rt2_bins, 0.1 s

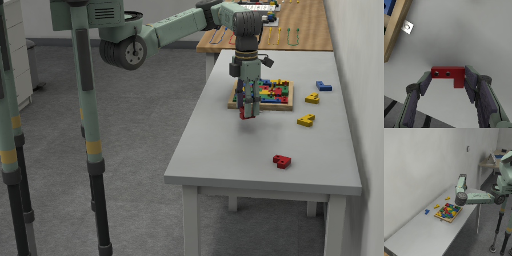R 550 -208 63, 0 0 -100, 15 -99 0, 64. Base. Camera 44 -1705 662, 21 90 -39, 97 -23 -2

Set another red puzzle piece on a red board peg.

0 137 149 131 127 129 160 130 128 128 128
